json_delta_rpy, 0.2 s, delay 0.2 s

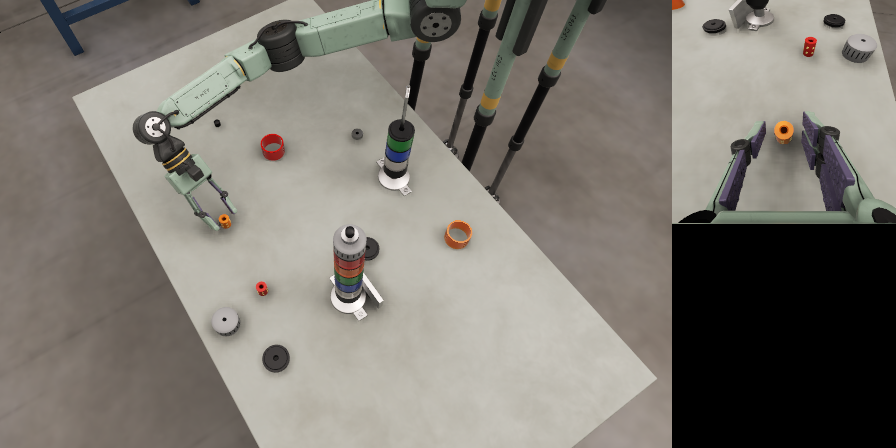R 850 61 38, -17 69 -71, 97 24 0, 46. Base. Camera 919 698 1117, -23 -39 -89, -84 54 -1

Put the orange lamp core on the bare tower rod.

{"arm": {"position": {"x": -0.3, "y": 0.5, "z": -0.9}}}
